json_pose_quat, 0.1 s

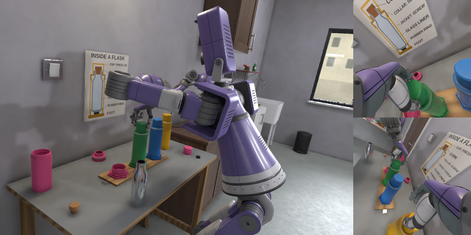R 446 -240 297, 0 0 -100, 54 84 0, 47, tips 15 16 124, 24 78 125, 6 78 125, -10 41 66. L 441 62 236, 0 2 -100, -97 -26 -1, 48, tips 14 -15 124, 24 -79 125, 6 -78 125, -10 -43 56. Base. Camera -240 931 571, 47 -85 -24, -85 -51 13
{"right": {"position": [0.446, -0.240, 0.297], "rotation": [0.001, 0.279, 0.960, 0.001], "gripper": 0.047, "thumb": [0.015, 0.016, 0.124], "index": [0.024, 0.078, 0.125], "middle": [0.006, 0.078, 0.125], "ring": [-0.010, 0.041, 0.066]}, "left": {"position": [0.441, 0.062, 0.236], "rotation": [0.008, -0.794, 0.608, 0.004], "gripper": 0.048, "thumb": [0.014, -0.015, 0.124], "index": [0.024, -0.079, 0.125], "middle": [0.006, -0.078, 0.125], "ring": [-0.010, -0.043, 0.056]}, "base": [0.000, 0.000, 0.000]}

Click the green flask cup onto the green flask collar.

{"right": {"position": [0.446, -0.240, 0.296], "thumb": [0.016, 0.015, 0.124], "middle": [0.007, 0.077, 0.125]}, "left": {"position": [0.441, 0.061, 0.238], "rotation": [0.007, -0.793, 0.609, 0.004], "gripper": 0.034, "thumb": [0.018, -0.053, 0.113], "index": [0.022, -0.060, 0.122], "middle": [0.006, -0.059, 0.119]}}
